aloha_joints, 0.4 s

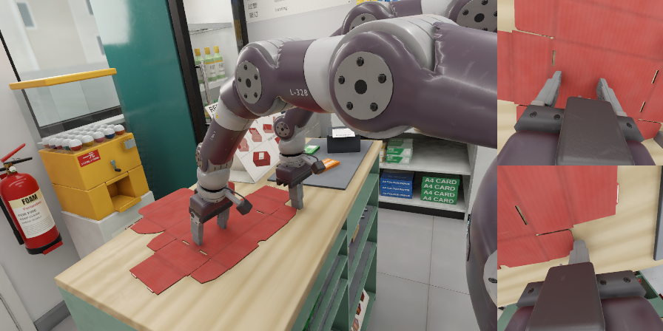R joints -6 61 14 67 -1 38 7, 553 -144 13, 0 -1 -100, -2 -100 1, 0. L joints -12 75 3 56 -8 28 18, 662 80 19, 33 0 -94, -1 -100 0, 69. Torso joints 784. Base. Camera 117 446 432, 67 -65 -37, -73 -67 -14
[-0.203, 1.302, 0.050, 0.970, -0.141, 0.488, 0.307, 0.74, -0.098, 1.066, 0.253, 1.164, -0.018, 0.661, 0.131, 0.00, 0.784, 0.000, 0.000, 0.000]

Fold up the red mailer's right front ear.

[-0.205, 1.318, 0.049, 0.959, -0.148, 0.491, 0.313, 0.74, -0.113, 1.008, 0.244, 1.191, -0.008, 0.698, 0.136, 0.00, 0.784, 0.000, 0.000, 0.000]
